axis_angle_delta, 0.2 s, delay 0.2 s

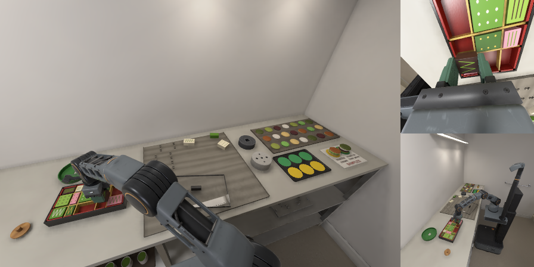R 493 434 89, 2 13 -99, 100 -9 0, 42. Base. Head -18 37. Camera 22 140 682, 76 -25 -60, -31 -95 0

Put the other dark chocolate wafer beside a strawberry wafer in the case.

position: -0.8 2.1 -1.3; rotation: 0.16 0.26 0.95 1.7; gripper: 4.0
base: 0.0 0.0 0.0
